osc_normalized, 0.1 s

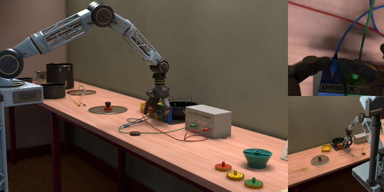R 855 -182 57, 6 3 -100, 1 100 3, 14, tips 0 -22 157, 30 97 175, 0 15 159, -30 96 175. Camera -658 -1929 559, 61 77 -17, 78 -62 0

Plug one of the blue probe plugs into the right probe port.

[0.000, 0.000, 0.000, 0.000, 0.000, 0.000, 0.73, 0.000, 0.007, -0.002, 0.000, 0.000, 0.000, 0.000, 0.000, 0.000, 0.000, 0.000, 0.000]
